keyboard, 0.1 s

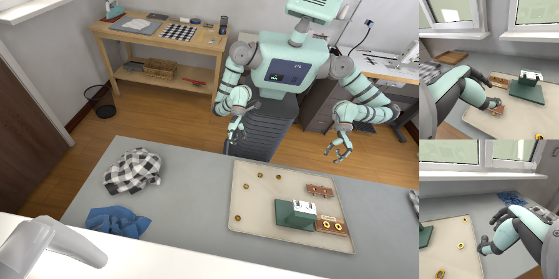R 177 597 501, 41 77 -49, -77 0 -64, 18, tips 13 18 91, 14 61 91, 5 36 62. L 557 595 449, -54 76 -36, -56 0 83, 18, tips 12 -18 105, 13 -60 106, 5 -37 62. Base. Camera 1558, 7 76 65, 100 -9 0

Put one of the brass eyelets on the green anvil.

L> x1 B 10 16 -0.2
